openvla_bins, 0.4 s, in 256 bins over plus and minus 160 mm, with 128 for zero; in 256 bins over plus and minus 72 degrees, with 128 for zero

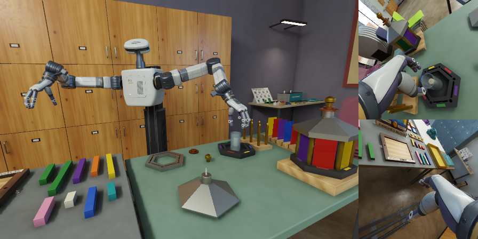R -731 -80 909, 4 98 21, -36 21 -91, 96, tips 15 -12 123, 21 106 124, 4 106 125, -13 107 122, -28 104 102. L 304 29 881, 6 98 20, -63 -12 77, 55, tips 15 -12 124, 24 -82 126, 7 -82 126, -10 -40 66, -21 -39 60. Base. Camera 368, -4 -98 -21

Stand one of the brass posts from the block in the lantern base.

128 128 128 128 128 128 255 128 128 128 128 128 128 128 128 128 128 128 128 128 128 128 183 111 135 128 118 127 85 128 126 128 128 134 128 128 133 128 128 128 128 128 128 128 128 128 128
